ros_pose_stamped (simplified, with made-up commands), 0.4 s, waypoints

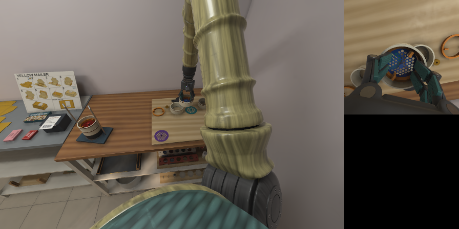R 572 -652 137, 0 1 -100, 93 38 0, 68. Base. Head -44 43. Camera 111 -66 677, 53 -50 -69, -69 -72 0
pose: {position: {x: 0.5722, y: -0.6520, z: 0.1372}, orientation: {x: -0.557, y: -0.830, z: -0.003, w: 0.001}}
gripper: {position: 0.0676}
base: {forward: 0.0000, left: 0.0000, turn_left: 0.000}
head: {pan: -0.767, tilt: 0.751}

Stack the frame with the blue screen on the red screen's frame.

pose: {position: {x: 0.6534, y: -0.5189, z: 0.1537}, orientation: {x: -0.519, y: -0.855, z: -0.004, w: -0.002}}
gripper: {position: 0.0687}
base: {forward: -0.0002, left: 0.0000, turn_left: 0.000}
